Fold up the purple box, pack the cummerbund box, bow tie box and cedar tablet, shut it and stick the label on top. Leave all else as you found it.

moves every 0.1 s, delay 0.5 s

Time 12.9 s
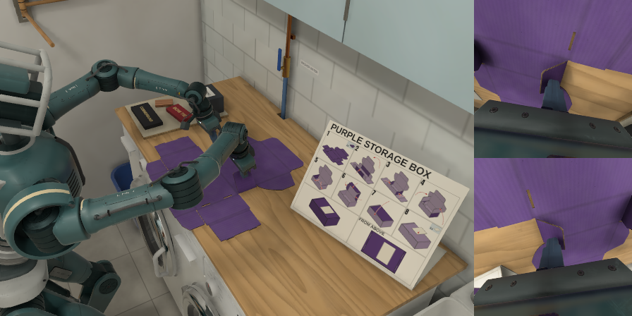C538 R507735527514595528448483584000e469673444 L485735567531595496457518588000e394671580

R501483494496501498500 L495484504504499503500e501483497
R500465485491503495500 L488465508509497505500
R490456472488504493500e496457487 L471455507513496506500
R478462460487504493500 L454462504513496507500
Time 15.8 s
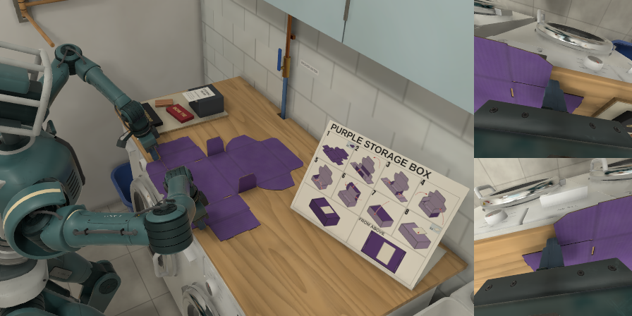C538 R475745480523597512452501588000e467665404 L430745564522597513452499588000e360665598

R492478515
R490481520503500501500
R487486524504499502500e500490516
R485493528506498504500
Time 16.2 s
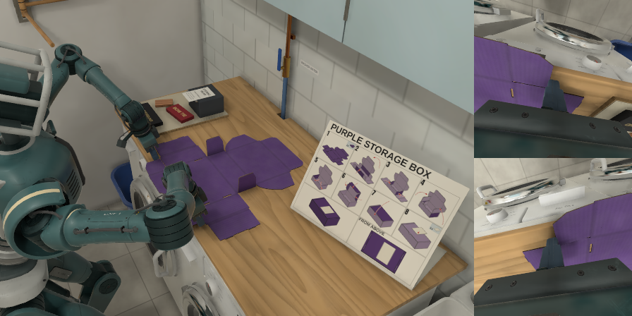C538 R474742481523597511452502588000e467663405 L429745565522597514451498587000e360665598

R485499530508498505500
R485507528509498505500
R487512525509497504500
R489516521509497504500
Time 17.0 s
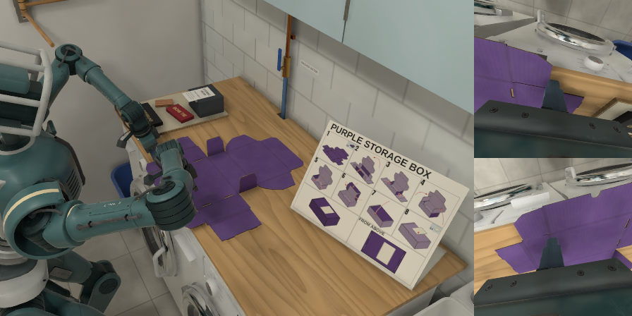C538 R465733498516596523450488586000e467660415 L430745564523597513452500588000e360665598

R499507501501500500500e501502501
R500502500e500498500
hold
hold
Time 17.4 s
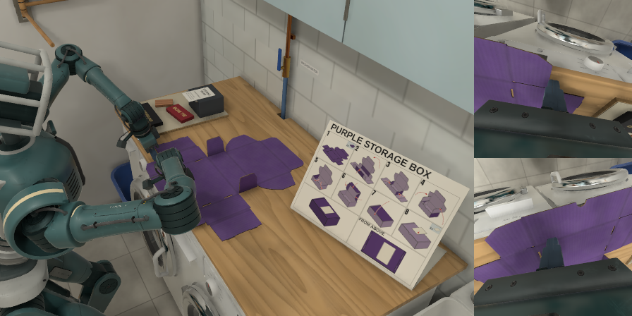C538 R461740506510594533448477582000e470666418 L430745564523597513452500588000e360665598

L502500496500499500500
L504499492
L505495492
L503490495
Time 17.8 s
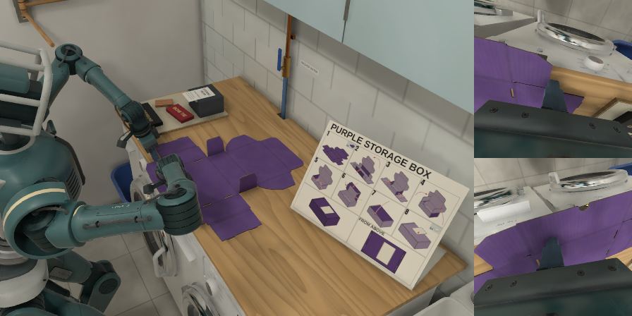C538 R460744507509593535448475581000e470668419 L430745564523597513452500588000e360665598

L503485496
L503482494
L505479492
L505478490
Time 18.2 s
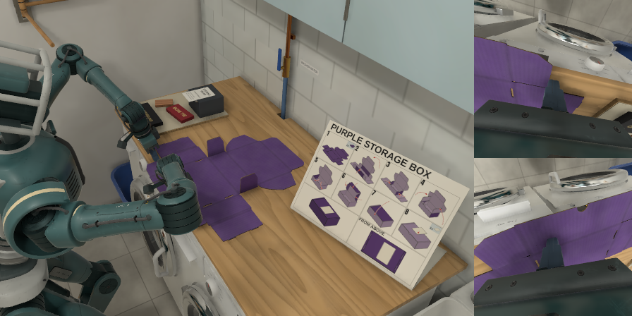C538 R460744507510593535448475581000e470668419 L430745563522597513451499587000e362665598

L509481484498500499500
L513486477496500498500
L516494472494501497500e516495492
L517500471492503496500
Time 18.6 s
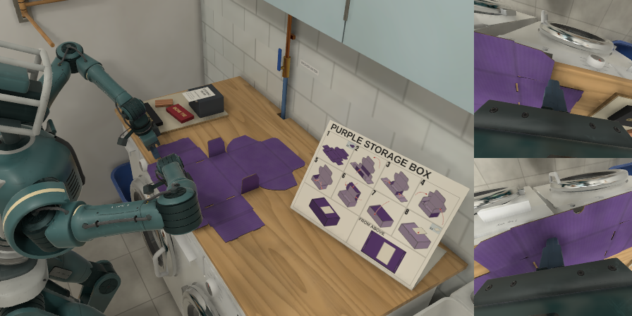C538 R460744507510593535448475581000e470668419 L432739561523597513451500587000e362662597

L516507472491503495500
L514512475491503495500
L511516479492502496500
L509519484493502496500
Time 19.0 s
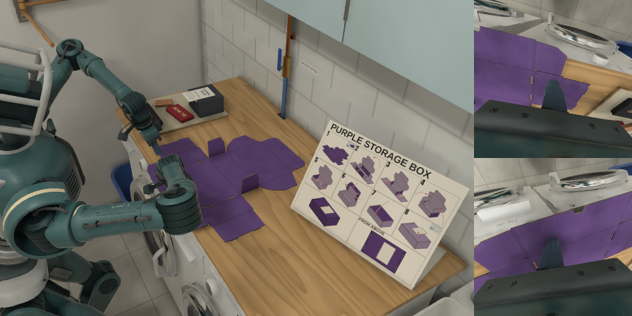C538 R460744507510593535448475581000e470668419 L435732554524597510451503587000e365659594

L506521489495502497500
R501497500499500500540 L504521493497501498500
R506483497496501498500 L502513496
R513468496493504497500 L500502499500500500540
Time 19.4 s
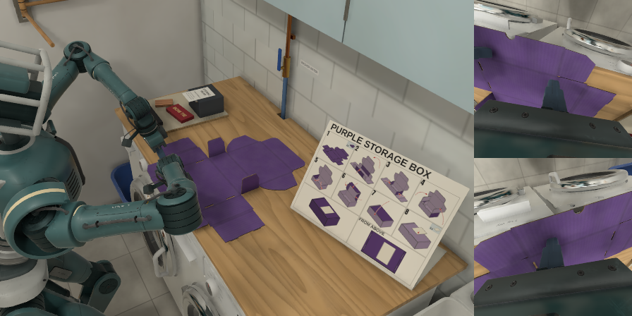C538 R460744507510593535448475581000e470668419 L442734543530595498455516588000e372661593

R523464505491514499500 L495481504504498502500e498483496
R532469517490525503500 L489464506508494505540
R535480526492533506500 L483459501507484507538
R534489530494536507500e495496547 L479466494504475508500
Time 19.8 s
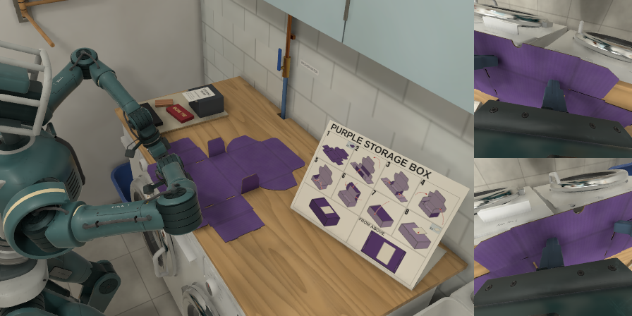C538 R461744507509593534448475582000e470668419 L445742538534594490458524588000e375667593

R528499528496537507496e494502546 L481478489501471506500
R522506524498537507500e495509540 L486490488498470503500
R515513520499537507500e495512534 L491499489496469500500
R510517518499538506500 L496504491495469498500
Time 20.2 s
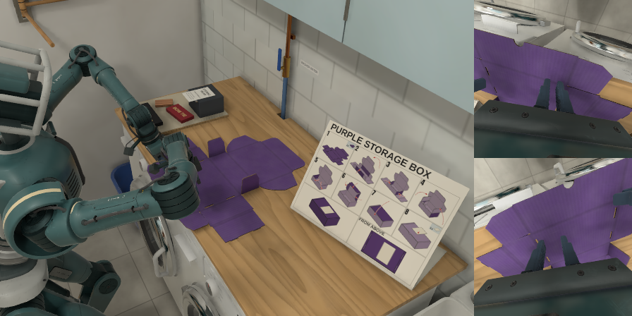C538 R469731509515597520464486592035e468660425 L443736538531595496454518587017e375661591

R506520516500538505500 L500509492495469496500e510496491
R505521515500537505500 L503513492494470494500e510498492
R505520514500537505500 L504514492494470493500
R504519513500534505500 L504515493494470493500
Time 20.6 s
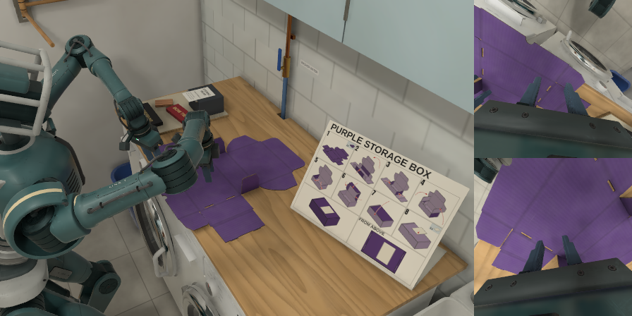C538 R481729520511599506517492598036e466661444 L435726535522597508423512563046e377652586

R502512509500522503500 L505515494494470493500
R501505503 L505515494494470493500
L505515494494470493500
L505514494495472493500e515505489
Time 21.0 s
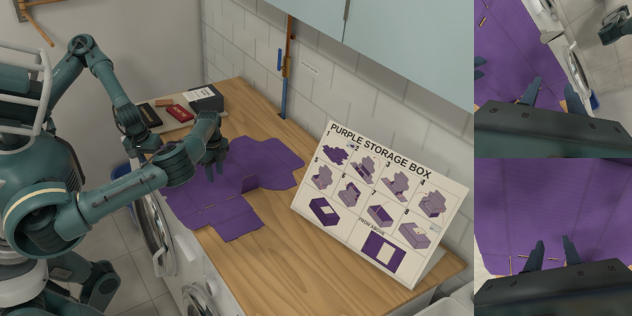C538 R484737527505600501566496575036e463667456 L435729531523597511405521523046e381650582

L503509496497482496500
hold
hold
L500500500500500500500
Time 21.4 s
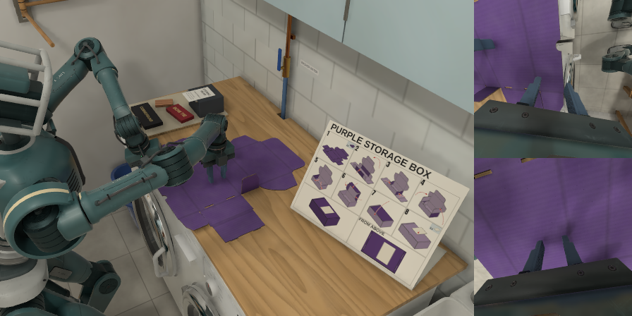C538 R485742531500600500587500549036e461672462 L437735528528595514407530479046e386653580

hold
R500498498500498500488 L499499501500502500474
R500492487501486498500 L496495503503515504500
R501485474502474495468 L493490506505529507500
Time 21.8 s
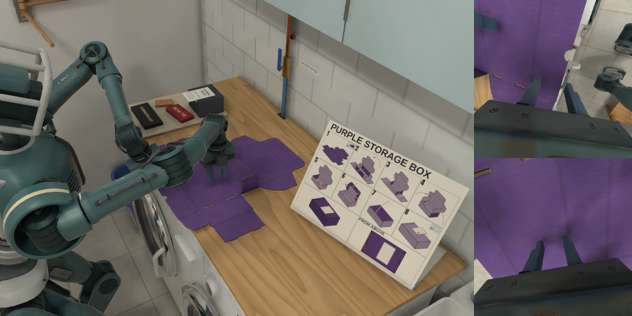C538 R485742531500600500587500549036e462672462 L438739527530594517418534454046e390654577

R501482465502466494500 L491487506506536509500
R499484462500464494500 L490487507507538510500
R497491459499463494500 L491488509507538510500e485494508
R495498457498464493500 L491490512507538509480
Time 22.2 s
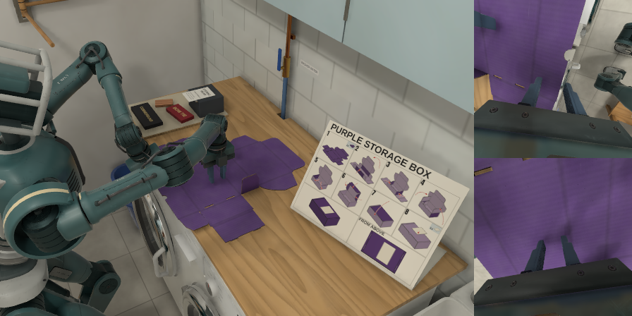C538 R485741530500600500585500552027e462672461 L438739527530594516416534457039e390654577

R493504454497464493500e502491452 L492494519508538508500
R492506453497464492500 L493499528508538507500
R492507452497464492500 L496507542508535505500
R491508453496464492500 L498515552508531503500e468516525
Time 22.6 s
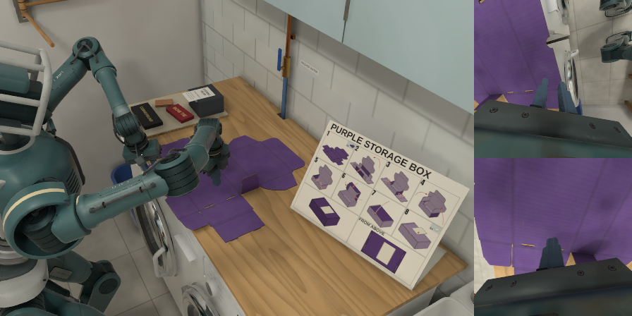C538 R485735516508600504551493586000e467664445 L434734530524596512403523507020e384652581

R491510455496465493500 L499520556507528501500e467517522
R492512459497468493500 L499522551506525501500e470516518
R495514473498479496500 L499520533505516500500
R498514488499491498500 L500517514503508500500
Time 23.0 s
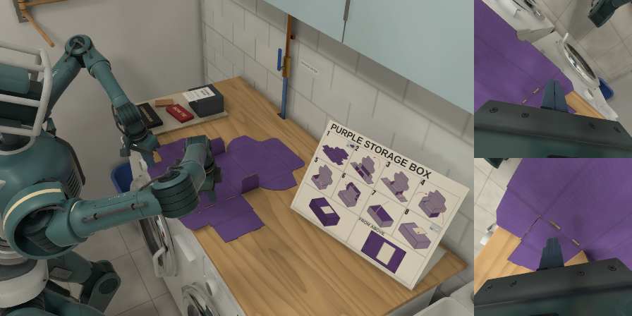C538 R483736496517598507500493600000e468660424 L431732539519598511419510558000e376652586

R499512498 L501513503
R499510499499500500500 L501510501e503509502
R500505500 L500505500e501508502
R501502500500500500500
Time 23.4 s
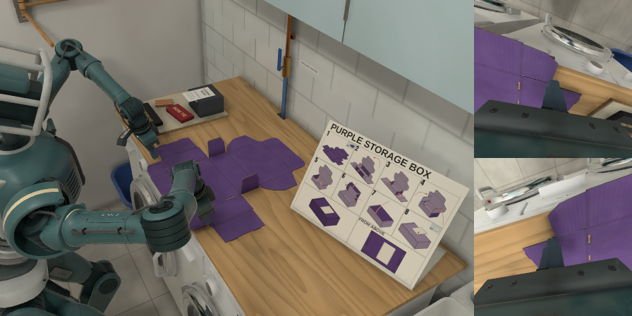C538 R479741478522597513453499588000e466663403 L430740561522597512446501584000e363659596

hold
hold
R500501504 L501502497
R498501507 L503501495
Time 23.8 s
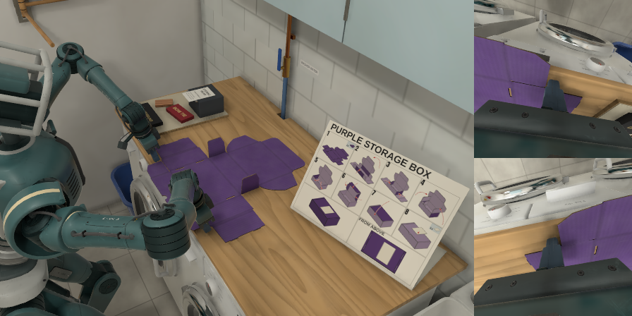C538 R479745477523597513450500586000e466665400 L430745563522597513450500587000e362663597

R497501509
R496500509 L502501496
R496497508
R496493508
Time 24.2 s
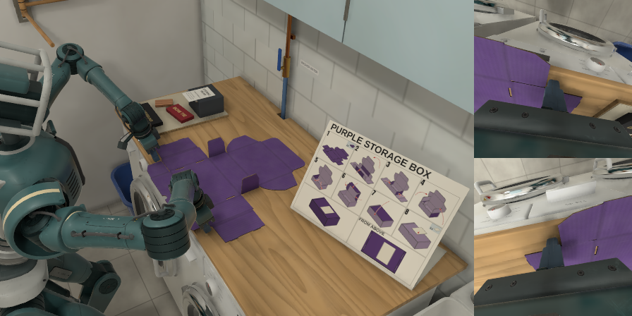C538 R479745477522597513450500586000e466665400 L430745563523596513450500586000e362664597

R495488508
R495483509
R493478512e498489504
R492477515e498486507
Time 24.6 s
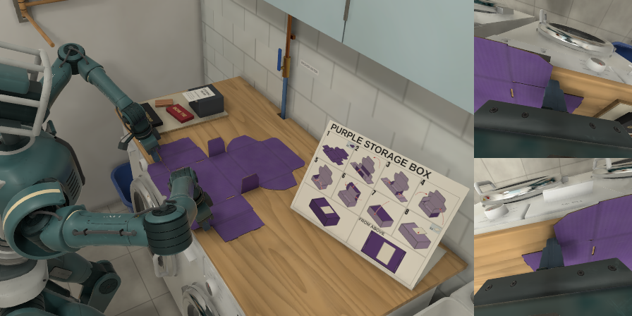C538 R478745479523597512450501587000e466665403 L431745562522597514449499586000e363664597

R488480521503499502500e499488512
R485485527504498503500
R482494531507497504500
R483500531509497505500
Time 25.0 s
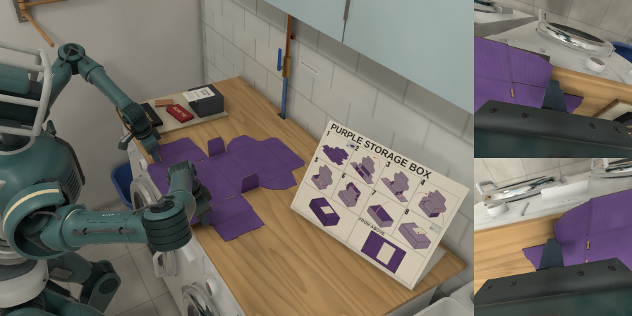C538 R478740481523597512450502587000e466663404 L431745562522597515449498586000e363664597

R484507528509497505500
R486512525509497505500
R489516521508498505500
R491519516507498504500e505512506
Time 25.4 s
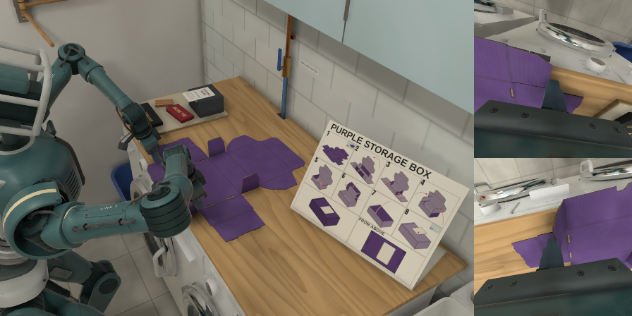C538 R472732489521597516449497586000e466658408 L431745562522597514449499586000e363664597

R494521512506498503500e504511506
R495521507
R498515504502500501500
R500509501
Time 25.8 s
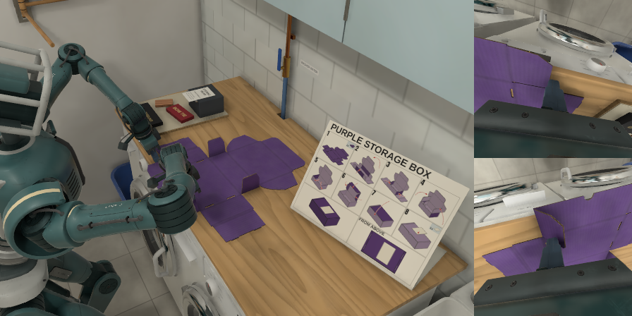C538 R466735501513595528446483583000e468661414 L431745562522597514450499586000e363664597

hold
hold
L503501495
L505501492
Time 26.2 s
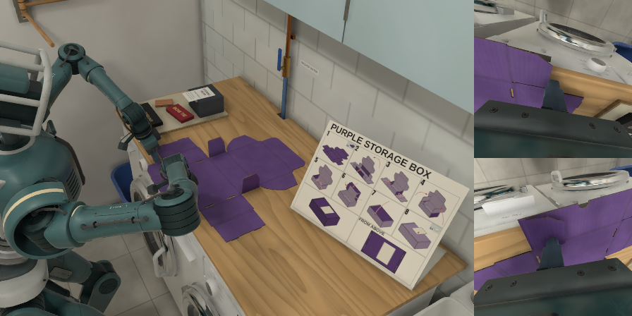C538 R463743505509593535445476580000e470666416 L431745562522597514450499586000e363664597

L505500492
L505498492
L505495493498500499500
L505491492
L505486491
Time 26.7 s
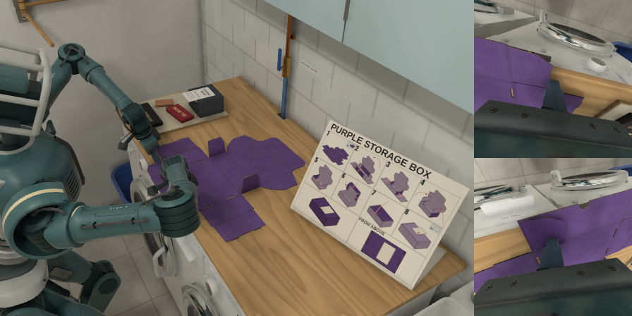C538 R463743505509593536446475580000e470667416 L431745562522596514449499586000e364664597

L506483490
L507479487
L509478485
L513481478497501498500
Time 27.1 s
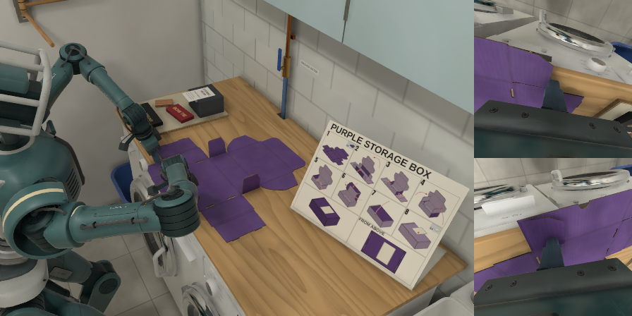C538 R464743505509593535446475580000e470667416 L431744561521597515449498586000e365663596

L517487472495502498500
L520495467492502496500e517497492
L519502469491502495500e515501494
L516507472491503494500
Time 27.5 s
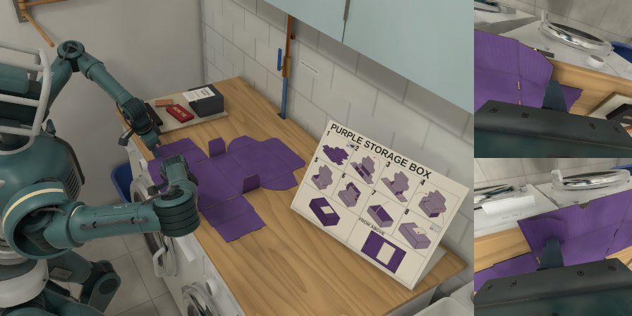C538 R464743505509593535446475580000e470667416 L432738559521597515449498586000e365660595

L515512475491503495500
L513517480491502495500
L510520485492502496500
L507521489495502497500
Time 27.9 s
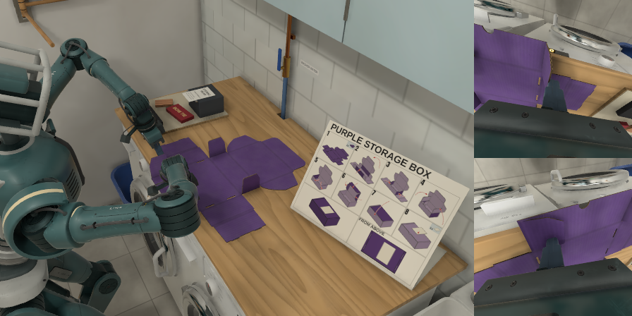C538 R464743505509593536446475580000e470667416 L438731549524597509450504587000e370658592

L505521493497501498500
L502514497
hold
L500503500
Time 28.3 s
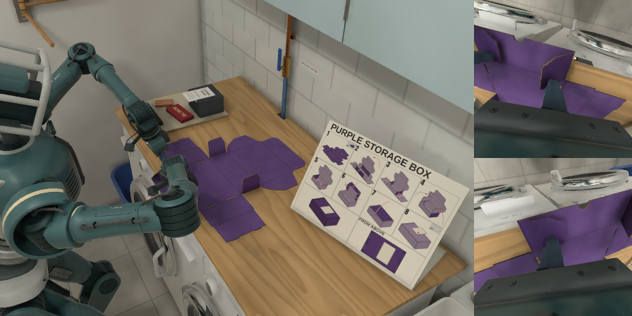C538 R464743505509593536446475580000e470667416 L445736539532595496454519587000e375662591

hold
hold
R505489498495501498540 L495484503504498503540
R512473497492505497500 L490466505508494506540e499471490
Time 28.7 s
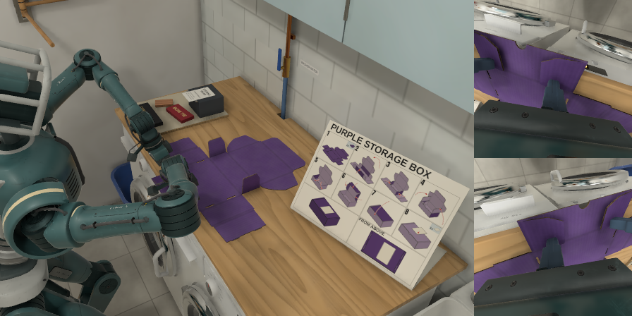C538 R464743505509593535446475580000e470667416 L447743535535593491457525587000e378667591

R523463506491515499500 L484458500507484508540e500464486
R531468516491525503500 L479465493504475508534e504468483
R535479527492532506500 L482478490500471506500
R534489531493536507510 L486490489498470503500
R528499529495537508500 L491499489496469500500
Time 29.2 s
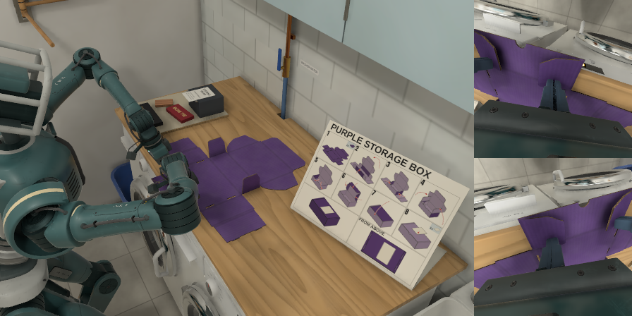C538 R465740504511594531446479582004e469665417 L445739536533594495454521586007e377665591

R522506525498538507500 L496504490496469498500
R514513520499538506500 L501509491495469496500e510496490
R509517517499538505500 L503512492495470494500
R506520516500537505500e494512528 L504514493494470493500
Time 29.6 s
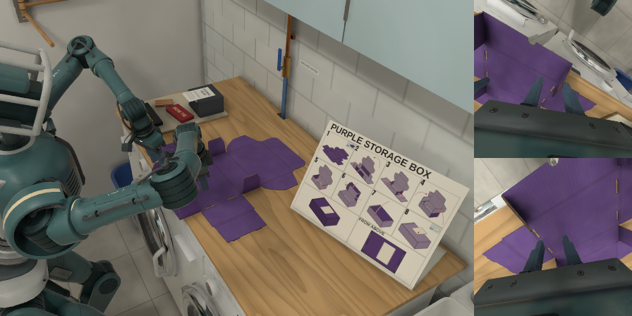C538 R477729512514598514481488597039e467658429 L438726533523597508426512566043e378652585

R505521515500537505500 L505515493494470493500
R505520515500537505500 L505516494494470493500
R504519514500535505500 L505516494495470493500
R502513509500522503500 L505515494494470492500
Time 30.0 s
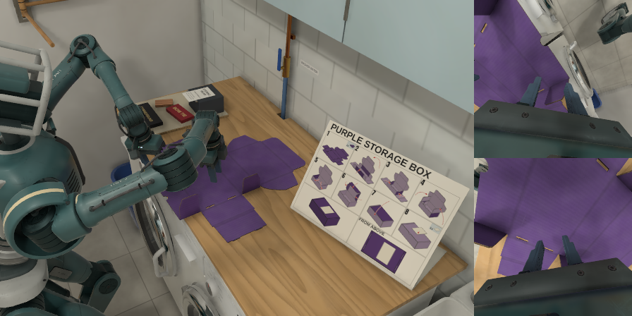C538 R485732522509600503536494593036e466662447 L437728529522597511405519526046e382650581

L505513494495472493500
L503509496497482496500
L501504498499493498500e503499496
hold
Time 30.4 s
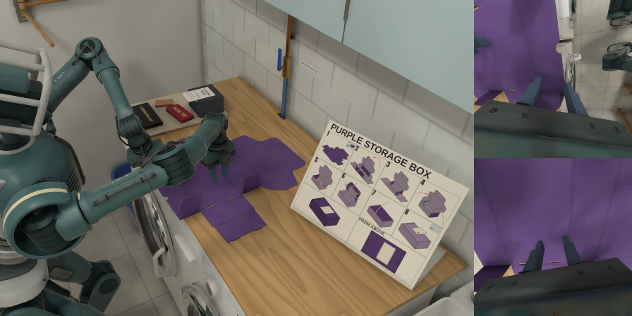C538 R487740529502600500579499561036e463669458 L439735527527595514406529483046e387651578

hold
R501506499 L500507500500500500500
R502512498 L500514501
R501515498 L502517502
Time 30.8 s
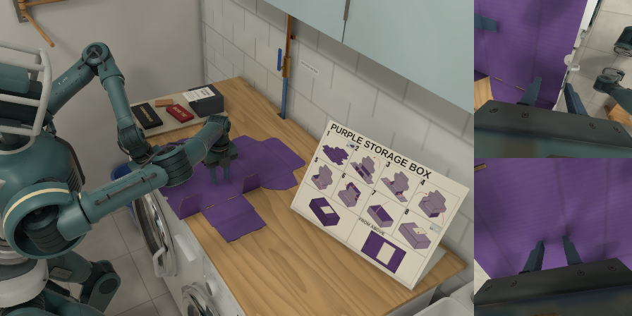C538 R488742530500600500586500551036e462672462 L440739524529594518419534453046e393654574

R500513499 L505515503
R500512499 L507508504
L507501504
L506494503
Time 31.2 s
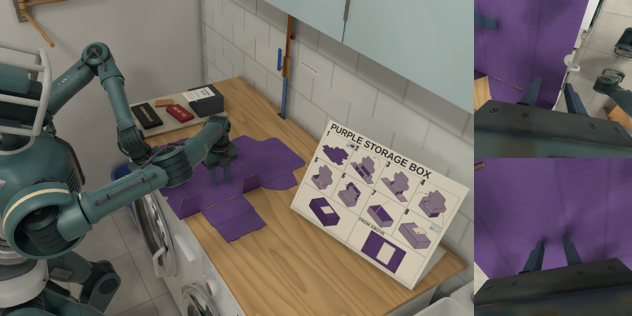C538 R488744530500600500586500551036e462672462 L440741525529594518419534452046e393654574

L505489502
L505485502499499502500
L507482503498499503500
L509480505497500504500
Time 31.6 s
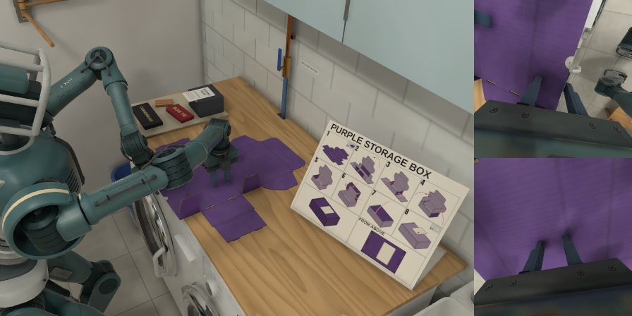C538 R488745530500600500586500551036e462674462 L442746526530594518419535452046e395657574

L512478506496500505500
R500512499500499500500 L516479508495500507500
L520482510493500508495
L522489509488501506500
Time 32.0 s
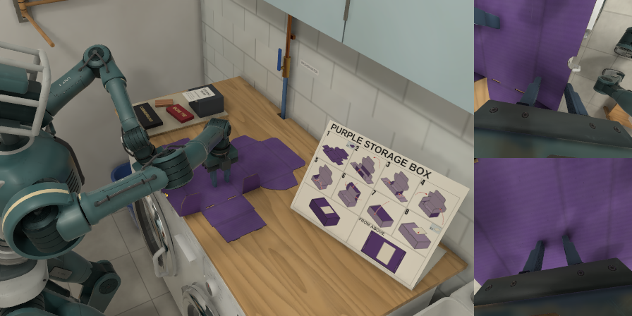C538 R488745530500600500586500551036e462674462 L443741526527595517419532451047e393656574

L523498507483501503483
L519509502480501500500e493524518
L514518499480501497480
L509521497482500496500
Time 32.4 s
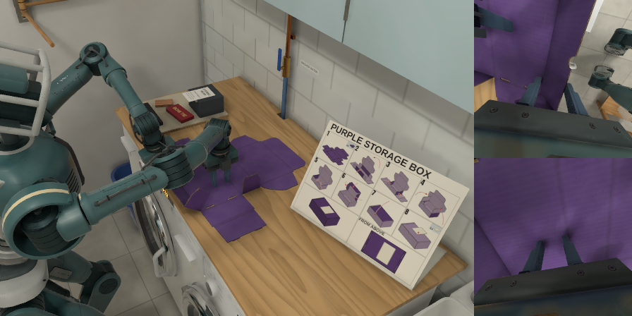C538 R488745530500600500586500551036e462674462 L447733529518598511416521450047e391655577

L505520496485500496481
L503514496490500497500
L500510498495500498500
L500509499
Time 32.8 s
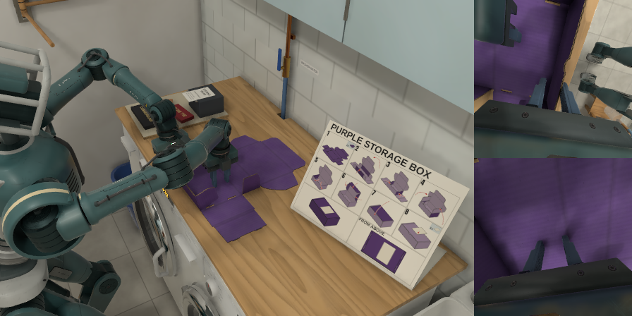C538 R488745530500600500586500551036e462674462 L454733530514598487414505449024e389662582

R500509499500500500540
R502494498499500500540 L500511500498500501500
R504475497499499500540 L500512500
R510454497501499499540
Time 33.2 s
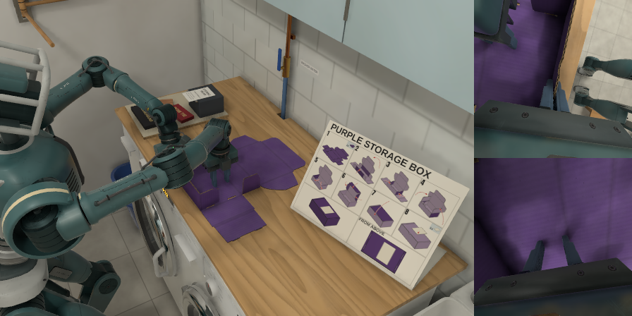C538 R488745530500600500586500551036e462674462 L455738529519593469414501449003e385671588

R516448495502500498500
R531459489503500494500
R545476484505500490500
R552497481507500488500
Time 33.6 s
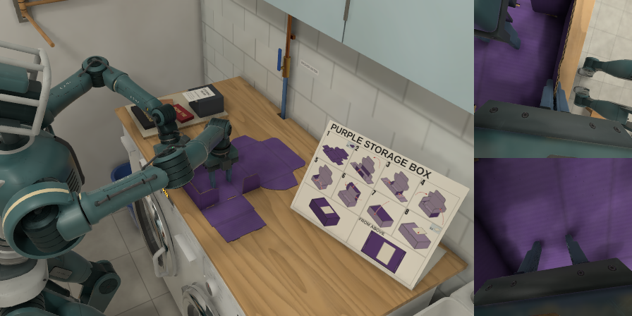C538 R488743529500600499586500551053e462674462 L455738529519593469414501449003e384672588

R548512483507500489500e509503480
R529525489504500493500
R511529497
R502522501
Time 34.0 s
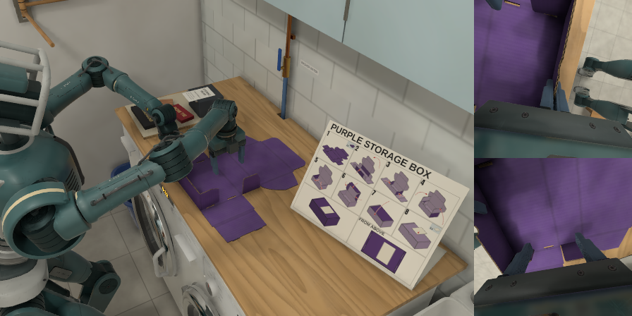C538 R497724526507600503586493551088e462665458 L455738529520593469414501449003e385672588

hold
hold
hold
hold
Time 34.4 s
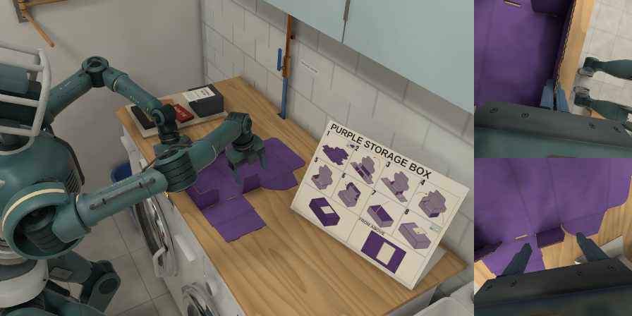C538 R513730520519598511584478550088e466666450 L455738529519593469414501449003e384672588

R501502501
hold
R502503501
hold
R501502501
hold
R501503501
